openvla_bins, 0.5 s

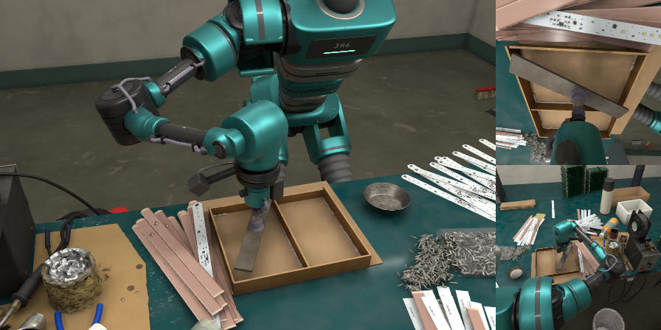R 14 100 788, 0 83 56, -52 -48 71, 0. Camera 566, 0 -83 -56

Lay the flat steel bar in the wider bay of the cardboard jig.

128 132 130 128 128 128 0
